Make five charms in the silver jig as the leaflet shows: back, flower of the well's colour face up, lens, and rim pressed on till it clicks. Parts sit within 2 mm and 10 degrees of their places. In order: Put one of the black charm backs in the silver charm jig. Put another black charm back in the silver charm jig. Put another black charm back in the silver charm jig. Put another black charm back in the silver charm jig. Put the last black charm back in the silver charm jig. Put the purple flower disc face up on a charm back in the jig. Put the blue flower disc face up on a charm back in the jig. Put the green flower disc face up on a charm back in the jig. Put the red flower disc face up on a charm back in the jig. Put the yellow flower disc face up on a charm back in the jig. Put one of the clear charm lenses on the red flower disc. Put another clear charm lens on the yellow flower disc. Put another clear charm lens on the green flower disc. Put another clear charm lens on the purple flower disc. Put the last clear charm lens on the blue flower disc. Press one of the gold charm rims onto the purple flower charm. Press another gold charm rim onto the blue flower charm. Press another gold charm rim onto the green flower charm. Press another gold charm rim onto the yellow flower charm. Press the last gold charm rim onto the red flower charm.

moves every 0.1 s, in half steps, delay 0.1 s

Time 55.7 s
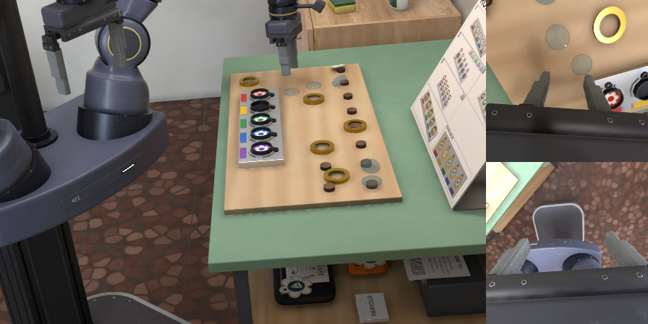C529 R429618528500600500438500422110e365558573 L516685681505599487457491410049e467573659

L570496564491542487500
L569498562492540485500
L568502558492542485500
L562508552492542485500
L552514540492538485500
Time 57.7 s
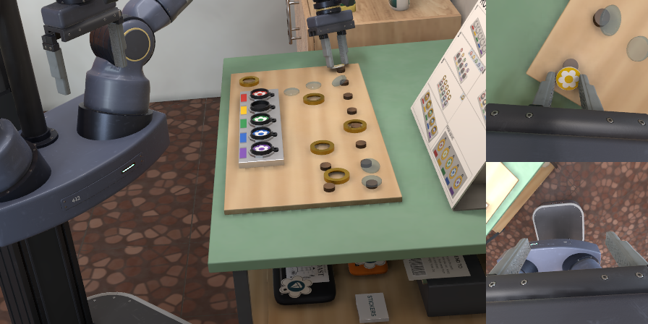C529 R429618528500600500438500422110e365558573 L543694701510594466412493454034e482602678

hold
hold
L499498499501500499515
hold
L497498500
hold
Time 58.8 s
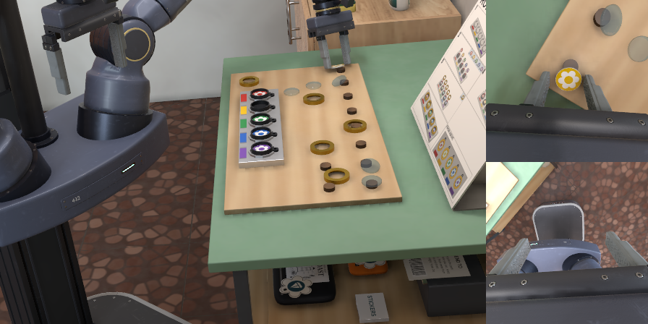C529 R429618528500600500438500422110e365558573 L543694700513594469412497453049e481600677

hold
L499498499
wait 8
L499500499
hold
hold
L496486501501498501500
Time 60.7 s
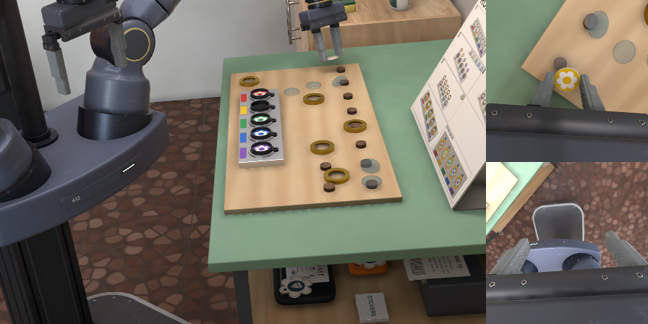C529 R429618528500600500438500422110e365558573 L536685697514596474417497444037e474585670

L433490425506470513500
L434496423506470513500
L434498423508470512500
L434498420508470512500
L436498423506470510500
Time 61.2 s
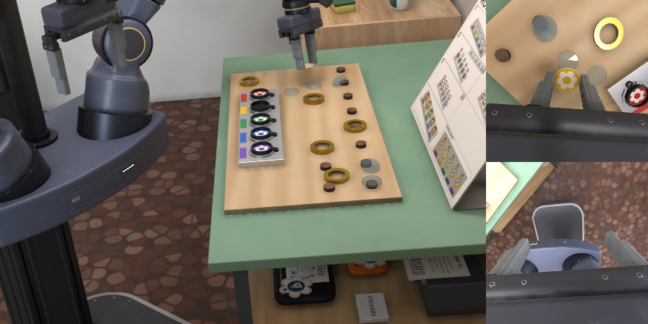C529 R429618528500600500438500422110e365558573 L519684676509598484437493423037e463570658

L436500423506468510500
L434500423508468509500
L434498423508470509500
L439500426508470509500
L443504433509468508500
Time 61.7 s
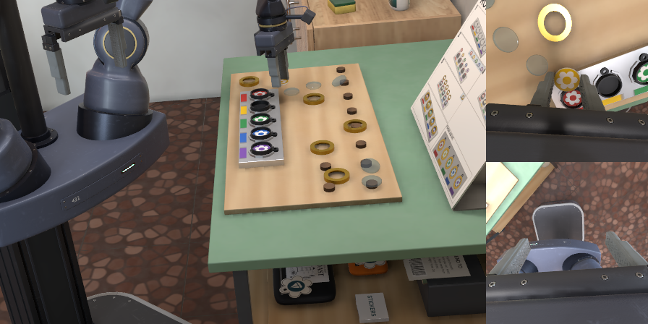C529 R429618528500600500438500422110e365558573 L502684655504600493462495408037e452563652

L454508445508472506500
L464510460507476505500
L479512476503482503500
L489510488501490501500
L493506495
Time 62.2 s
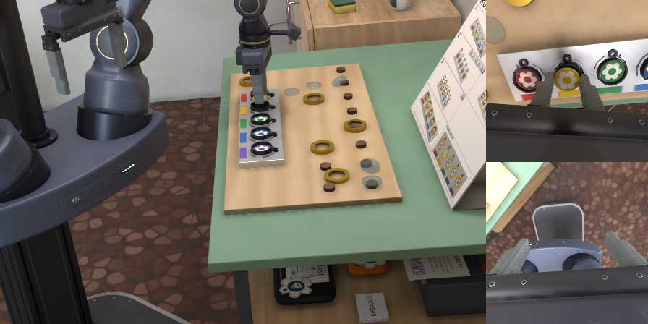C529 R429618528500600500438500422110e365558573 L493687644500600500482500402037e451562650

hold
hold
hold
L500500500
L499504501
L497504500
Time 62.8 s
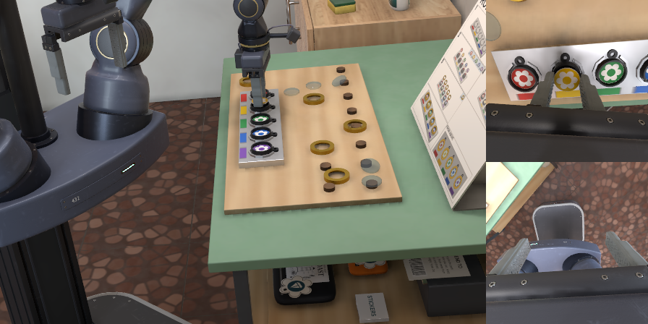C529 R429618528500600500438500422110e365558573 L492688644500600500483500401037e452563650

L497502500500498500511
hold
L497500500500500500500
hold
hold
hold
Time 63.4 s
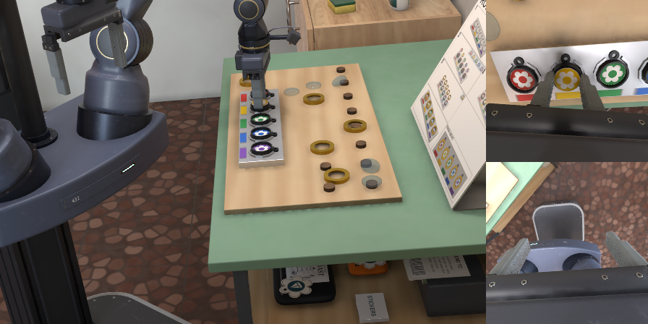C529 R429618528500600500438500422110e365558573 L492689644500600500484500401037e453563650

hold
hold
hold
hold
L501486501
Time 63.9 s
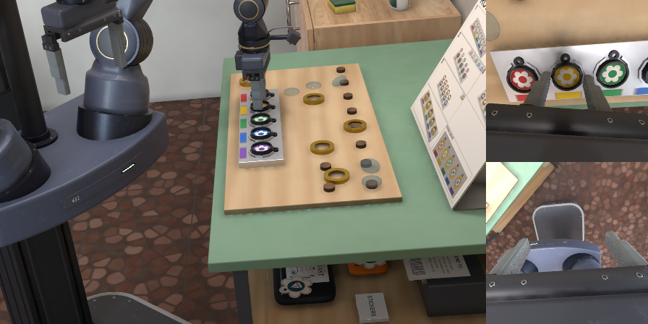C529 R429618528500600500438500422110e365558573 L492689644500600500484500401048e453563650

L504476507500498500500
L518480527500496500500
L537490550500494500500
L547496565500492500500
L551498572501490499500
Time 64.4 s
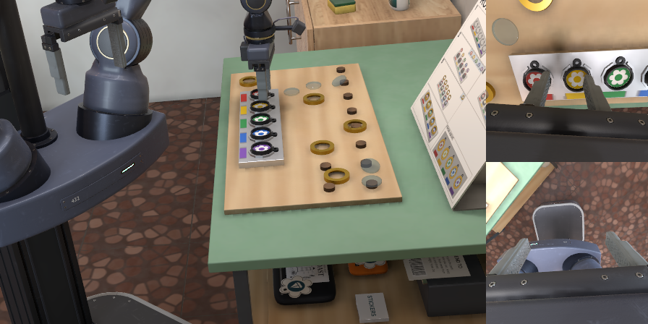C529 R429618528500600500438500422110e365558573 L498685651500600500487500401048e453563651

L550502574501488499500
L544508565500488500500
L538516552500490500500
L526520536501492499500
L512518519501494499500
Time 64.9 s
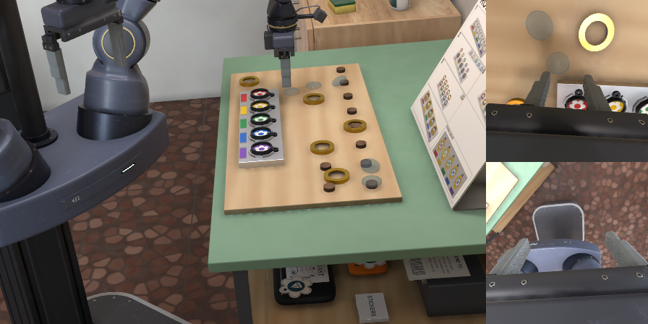C529 R429618528500600500438500422110e365558573 L510688668500600500497500400048e464569652

L502512506
L499506501
hold
hold
hold
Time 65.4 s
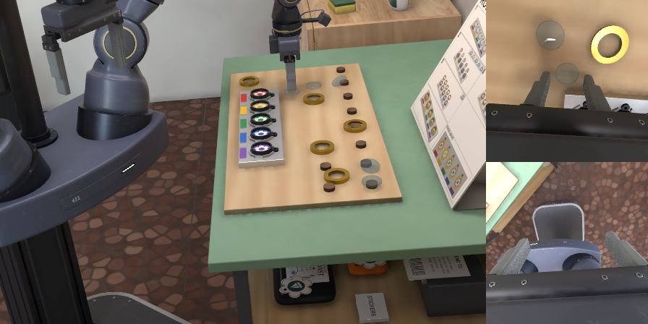C529 R429618528500600500438500422110e365558573 L511691670500600500499500400048e466570652

L497506500
L497514500
L496518498
L497516500500498500486
L497510500
hold
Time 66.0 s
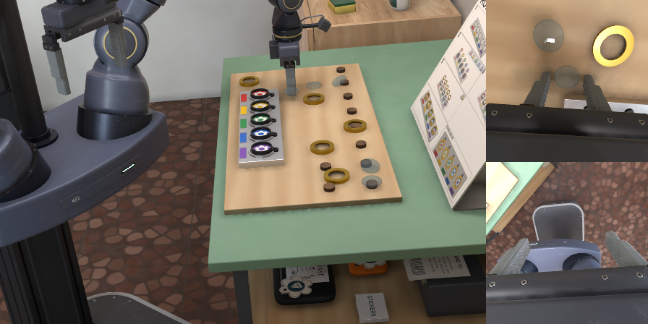C529 R429618528500600500438500422110e365558573 L511695670500600500500500400048e469572653

L499500499
hold
hold
hold
L497498500500500500497
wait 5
L497498500
hold
hold
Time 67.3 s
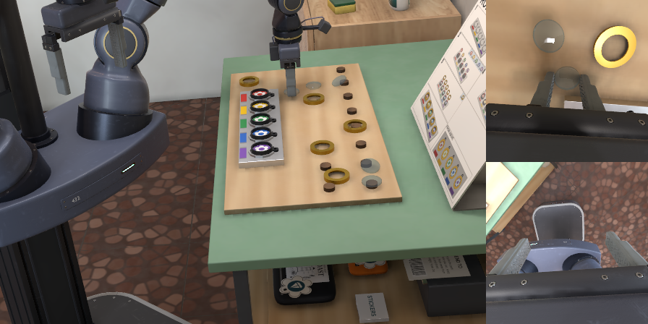C529 R429618528500600500438500422110e365558573 L511695670500600500500500400037e469572653

L497484500
L493468498
L478454490
L460448482
L441460473
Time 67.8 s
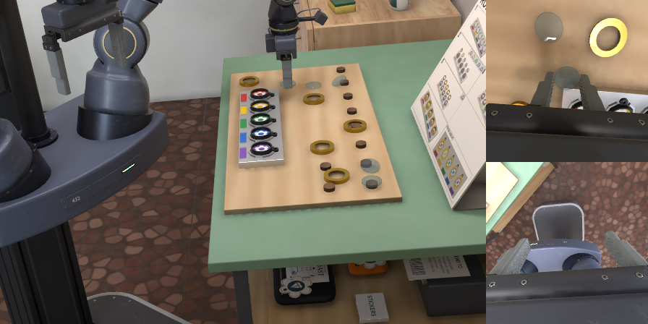C529 R429618528500600500438500422110e365558573 L507686668500600500500500400037e460567652

L430482466
L435500469
L448508474
L470510484
L485510492
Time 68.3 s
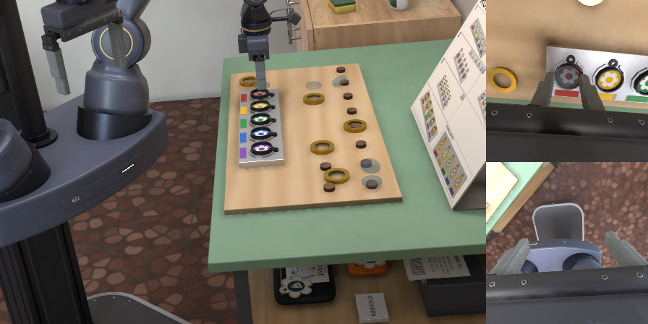C529 R429618528500600500438500422110e365558573 L493686661500600500500500400037e450562652

hold
hold
hold
hold
L499504501
L499510501
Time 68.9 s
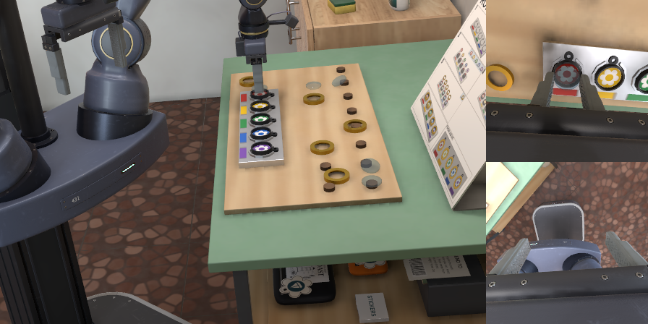C529 R429618528500600500438500422110e365558573 L492687661500600500500500400037e451563652

L497508500
L497504500499502499512
hold
hold
L499498499
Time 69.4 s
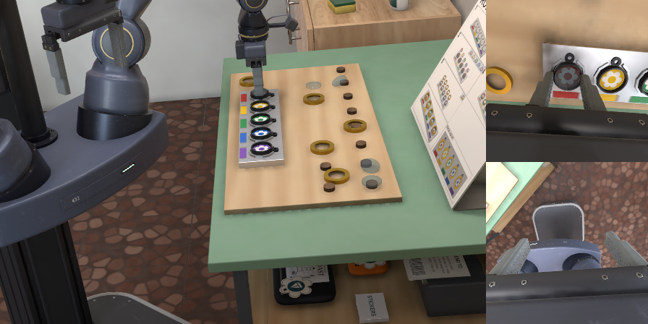C529 R429618528500600500438500422110e365558573 L492689661500600500499500400049e452563652

hold
hold
L501486501
L510476505
L533480516
L561490529
